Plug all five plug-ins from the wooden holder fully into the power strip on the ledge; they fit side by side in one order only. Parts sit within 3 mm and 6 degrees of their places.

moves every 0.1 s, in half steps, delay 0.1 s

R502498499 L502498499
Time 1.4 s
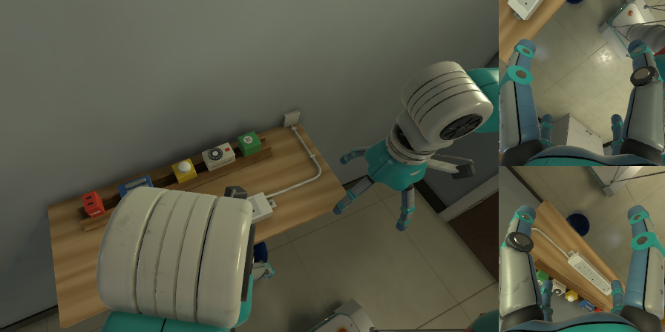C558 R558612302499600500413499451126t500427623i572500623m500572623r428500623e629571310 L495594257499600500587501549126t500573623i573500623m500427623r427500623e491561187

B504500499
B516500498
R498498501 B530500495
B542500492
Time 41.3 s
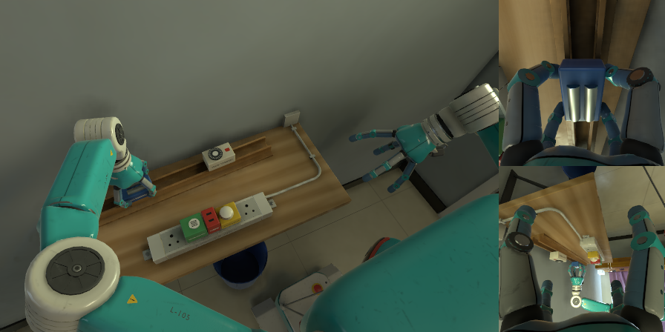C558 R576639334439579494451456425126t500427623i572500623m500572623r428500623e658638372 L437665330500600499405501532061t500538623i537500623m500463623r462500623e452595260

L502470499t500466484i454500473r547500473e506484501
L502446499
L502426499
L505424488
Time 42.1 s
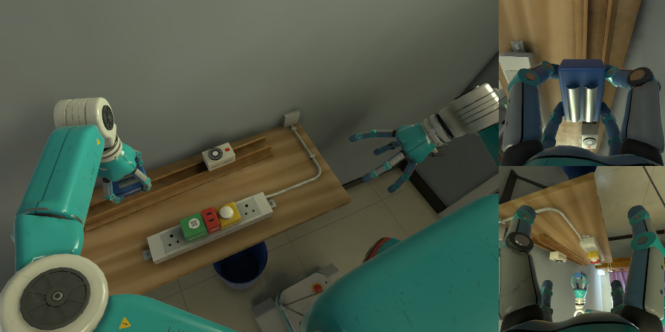C558 R576639334439579494451456425126t500427623i572500623m500572623r428500623e658637372 L439647324500600500405500532061t500537623i537500623m500463623r463500623e453587253

L507498489
hold
hold
hold
L524496498
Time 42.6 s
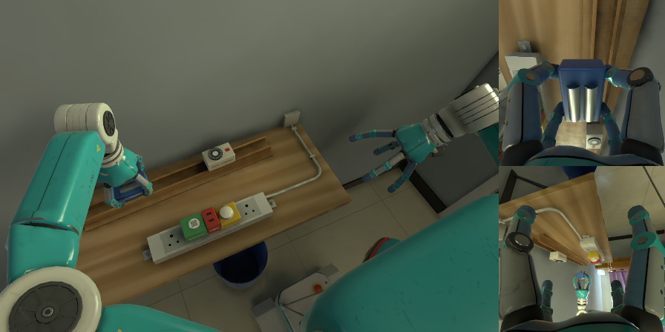C558 R576639334439579494451456425126t500427623i572500623m500572623r428500623e658638372 L440647322500600500405500532061t500537623i537500623m500463623r463500623e452586250

L553496498500502500500
L581496497
L601498499500502500500e511478501
L614498499500502500500
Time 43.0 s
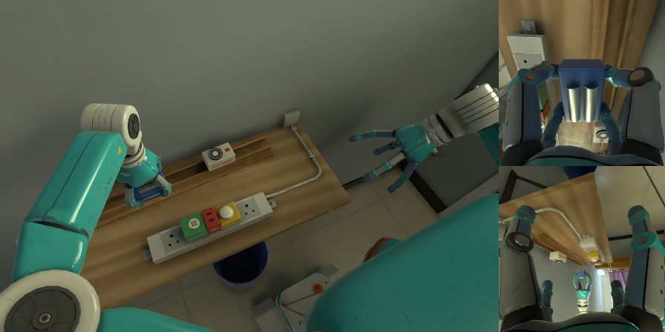C558 R576639334439579494451456425126t500427623i572500623m500572623r428500623e658637372 L453647322500600500406500533061t500537623i537500623m500463623r463500623e453585249

L621496498498502501500
L622498497500502500500
L621498498500502500500
L621498498500502500500e530472540
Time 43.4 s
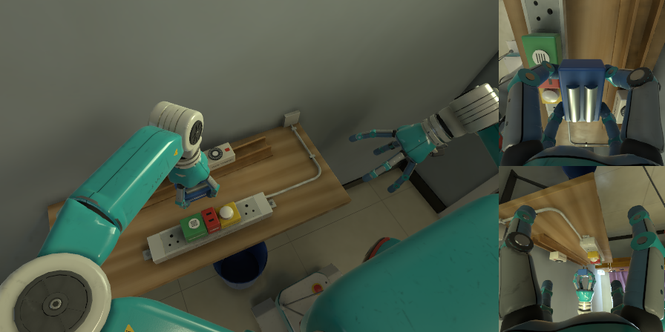C558 R576639334439579494451456425126t500427623i572500623m500572623r428500623e658637372 L479647322500600500406500535061t500537623i537500623m500463623r463500623e456580252

L619496499500504500500
L614496499
L601498499
L577498498
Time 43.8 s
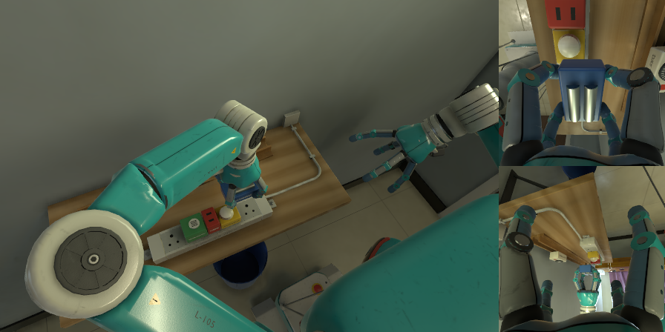C558 R576639334439579495451456425126t500427623i572500623m500572623r428500623e658637372 L504647321499600499407500537061t500537623i537500623m500463623r463500623e464574262

L553496498500502500500
L527496498
hold
L502498499502500499500
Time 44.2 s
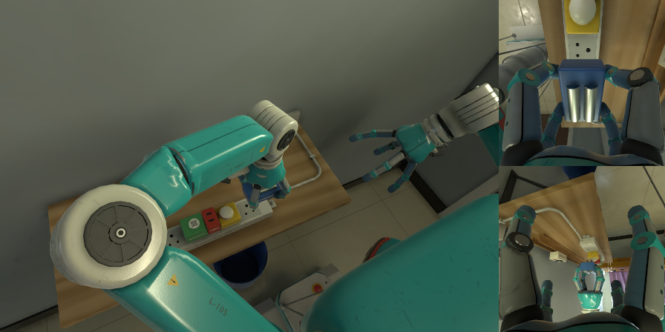C558 R576639334439579495451456425126t500427623i572500623m500572623r428500623e658637372 L514647321499600499407500537061t500537623i537500623m500463623r463500623e469572268

hold
hold
L484506493
L471518487
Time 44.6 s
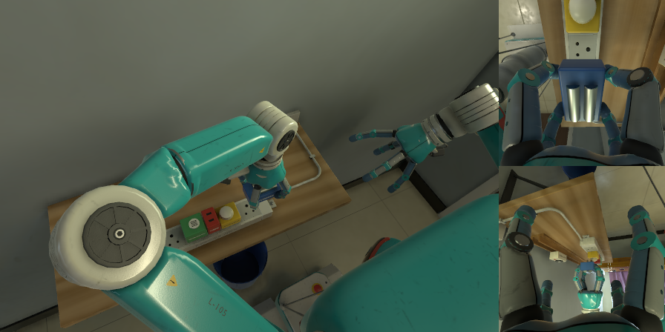C558 R576639334439579495451456425126t500427623i572500623m500572623r428500623e658637372 L513648321500600500407500537061t500537623i537500623m500463623r463500623e469572268

L477532488500498500500
L489540493
L497540497e500510513
L499534498
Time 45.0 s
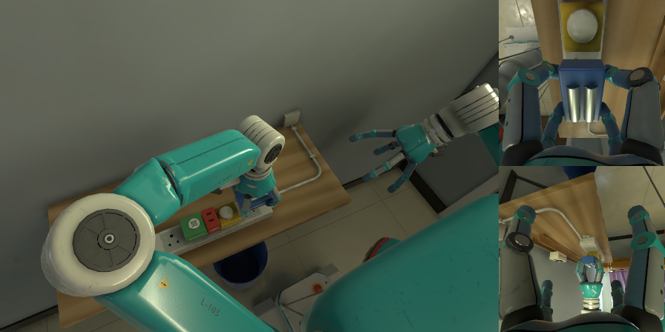C558 R576639334439579494451456425126t500427623i572500623m500572623r428500623e658638372 L509656320500600500407500537061t500537623i537500623m500463623r463500623e465575267

L500524500
L502516499
L502510499
L500506497
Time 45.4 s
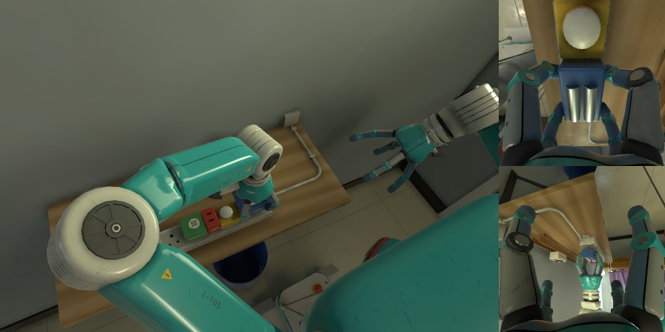C558 R576639334439579495451456425126t500427623i572500623m500572623r428500623e658637372 L509661320500600500407500537061t500537623i537500623m500463623r463500623e466577269

L500504497i454499473m500546473r546499474
Li454499473r546499474
Li454499473r546499474
Li454499472r546499473
Li454499472r546499473
L499502498i454499473r546499474
L499508498i454499473r546499474
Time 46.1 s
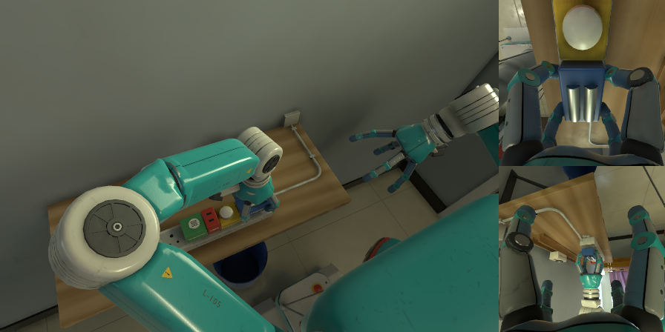C558 R576639334439579495451456425126t500427623i572500623m500572623r428500623e658638372 L509662320500600500407500537061t500537623i537500622m500463623r463500622e466577270

L500512500i454499473r546499474
L499514498i454499473r546499474
L499514498i454499472r546499473
L499516498i454498473r546498473
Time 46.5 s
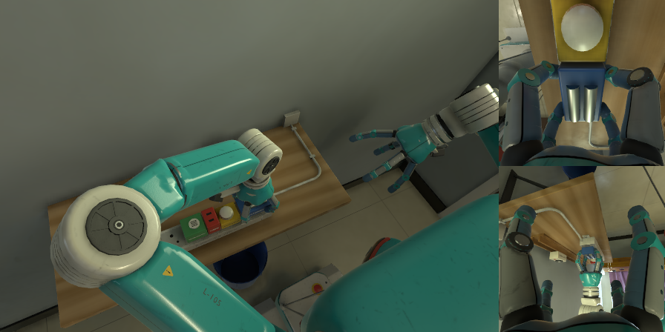C558 R576639334439579495451456425126t500427623i572500623m500572623r428500623e658637372 L509664320500600500407500537061t500537622i537500622m500463623r463500622e465578270

L499518498i454498473r546498473
L499522498i454498473r546498474
L499524498
L499524498
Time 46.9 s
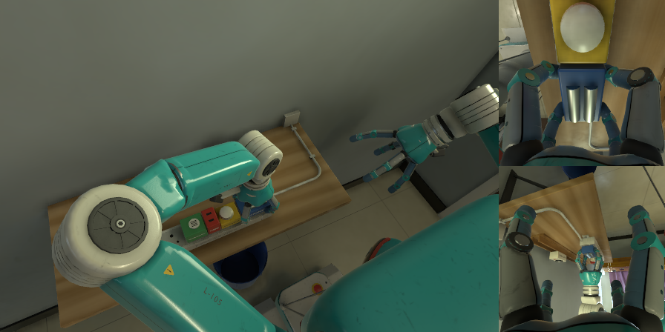C558 R577639334439579495451456425126t500427623i572500623m500572623r428500623e658638372 L509665320500600500407500537061t500537622i536500622m500463622r463500622e465579271

L499526498
L500498500
hold
hold
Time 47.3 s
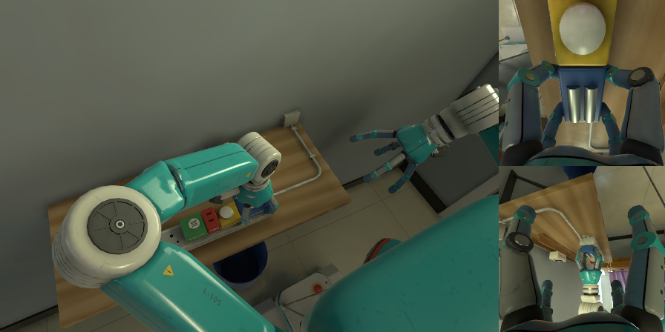C558 R577639334439579495451456425126t500427623i572500623m500572623r428500623e658638372 L509665319500600500407500537061t500537622i536500622m500464622r463500622e465579271

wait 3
L500500500t500471488i459500479m500541479r541500479
L500502500t500487497i481500495m500520495r520500495
L500500500t500501500i500500501m500500501r500500501
L500494500t500502500i502500500m500499500r498500500
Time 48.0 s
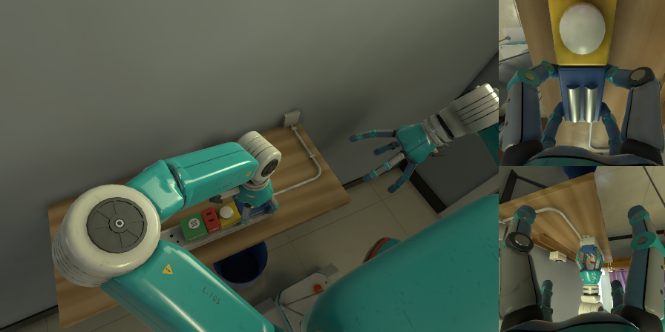C558 R576639334439579495451456425126t500427623i572500623m500572623r428500623e658637372 L509665320500600500407500537062t500538622i537500622m500463622r462500623e465579271

L499480498t500502500i502500500m500498500r498500500
L500460500t500503500i503500500m500497500r497500500
L498430504t500508500i508500500m500492500r493500500
L492418515t500508500i509500500m500491500r492500500
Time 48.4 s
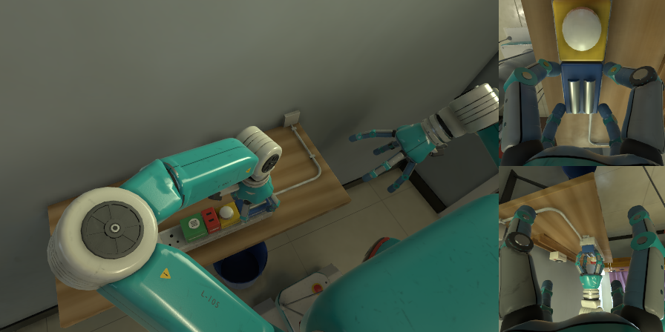C558 R576639334439579494451456425126t500427623i572500623m500572623r428500623e658637372 L509660320500600500407500536070t500542623i541500623m500459623r458500623e465578269

L473440543500498500500t500505500i507500500m500493500r494500500
L454470573i503500500m500497500r498500500
L444494586500498500500
L444502586500496500500e514522545
